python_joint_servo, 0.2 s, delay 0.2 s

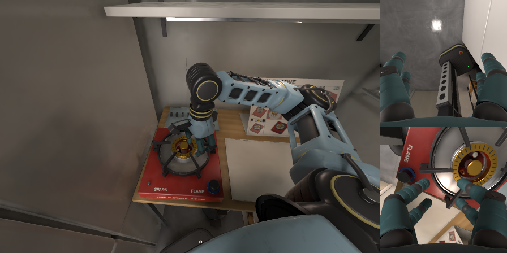R joints 86 57 -68 131 100 -105 74, 346 -176 1046, 0 0 -100, 100 2 0, 41, tips 19 -28 131, 19 29 131, -19 28 131, -19 -28 131. L joints 77 141 -47 133 -62 109 -34, 158 460 1132, -5 7 -100, 83 -55 -8, 112, tips 19 66 131, 19 -66 131, -19 -66 131, -19 66 131. Torso joints 697. Base. Head -26 45. Camera 126 -35 1399, 63 -31 -71, -44 -90 0
right.servo_j([1.498, 0.994, -1.194, 2.288, 1.752, -1.834, 1.292])
right.gripper.move(0.041)
right.move_thumb(0.019, -0.028, 0.131)
right.move_index(0.019, 0.029, 0.131)
right.move_middle(-0.019, 0.028, 0.131)
right.move_ring(-0.019, -0.028, 0.131)
left.servo_j([1.339, 2.469, -0.816, 2.323, -1.074, 1.909, -0.598])
left.gripper.move(0.112)
left.move_thumb(0.019, 0.066, 0.131)
left.move_index(0.019, -0.066, 0.131)
left.move_middle(-0.019, -0.066, 0.131)
left.move_ring(-0.019, 0.066, 0.131)
torso.move(0.697)
base.move(0.000, 0.000, 0.000)
head.move(-0.458, 0.794)

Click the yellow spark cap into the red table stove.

right.servo_j([1.536, 0.979, -1.187, 2.235, 1.771, -1.882, 1.232])
right.gripper.move(0.039)
right.move_thumb(0.019, -0.026, 0.131)
right.move_index(0.019, 0.026, 0.131)
right.move_middle(-0.019, 0.026, 0.131)
right.move_ring(-0.019, -0.026, 0.131)
left.servo_j([1.339, 2.469, -0.815, 2.322, -1.074, 1.909, -0.598])
